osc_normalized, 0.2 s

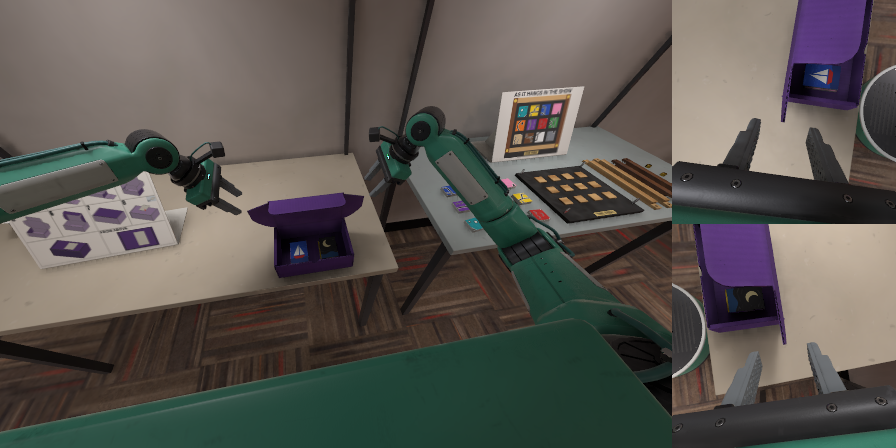R 611 -200 1025, 19 42 -89, 98 1 21, 50. L 607 180 1023, 19 -43 -89, -98 -1 -20, 50. Base. Camera 132 -13 1448, 63 -11 -77, -17 -99 0

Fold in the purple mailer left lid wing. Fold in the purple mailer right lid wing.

[0.006, 0.019, -0.043, 0.000, 0.001, -0.007, 0.09, 0.008, -0.020, -0.044, 0.000, 0.000, 0.014, 0.09, 0.000, 0.000, 0.000]
